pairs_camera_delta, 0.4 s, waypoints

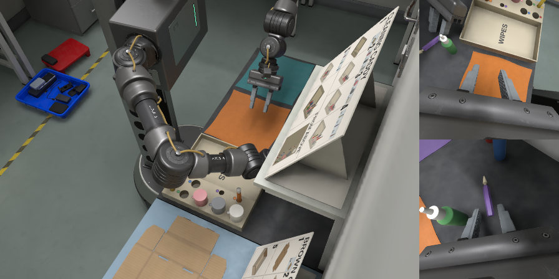R 296 99 1429, 63 12 76, 53 65 -54, 34. L 171 -114 1453, -20 93 31, -91 -29 31, 40. Base. Camera 1253, -8 -60 -80

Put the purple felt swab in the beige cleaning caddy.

R: position x=+12 y=+2 z=+15 rotation rx=+0.0 ry=+0.1 rz=+0.0 grip=-2 | L: position x=+0 y=+0 z=+0
